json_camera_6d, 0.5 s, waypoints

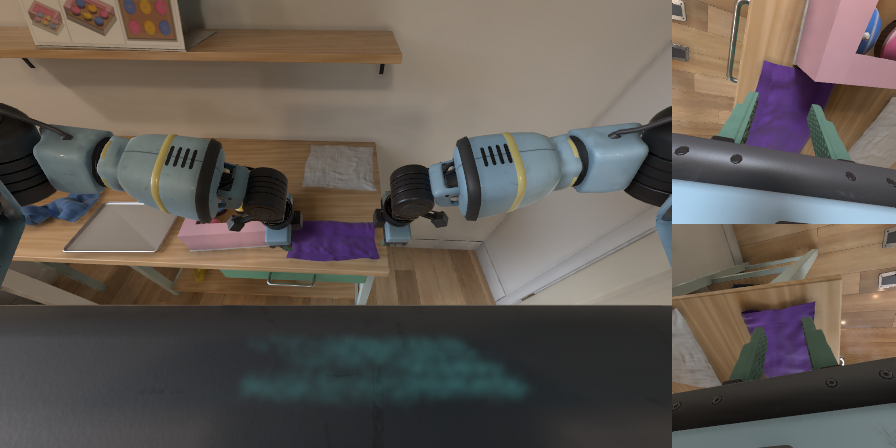R 128 24 581, -1 39 92, 0 92 -39, 40. L -120 30 576, 0 39 92, -4 -92 39, 55. Base. Head 0 52. Camera 574, 0 -62 -79
{"right": {"position": [0.128, 0.024, 0.581], "rotation": [1.000, 0.004, 0.009, 0.000, 0.923, -0.386], "gripper": 0.040}, "left": {"position": [-0.120, 0.030, 0.576], "rotation": [-0.999, 0.031, -0.017, -0.035, -0.922, 0.385], "gripper": 0.055}, "base": [0.000, 0.000, 0.000], "head": [0.000, 0.908]}

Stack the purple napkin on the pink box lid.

{"right": {"position": [0.147, 0.021, 0.576], "rotation": [1.000, 0.007, 0.007, -0.003, 0.904, -0.427], "gripper": 0.040}, "left": {"position": [-0.079, 0.020, 0.592], "rotation": [-0.843, 0.447, -0.298, -0.537, -0.734, 0.416], "gripper": 0.070}, "base": [0.000, 0.000, 0.000], "head": [-0.001, 0.908]}
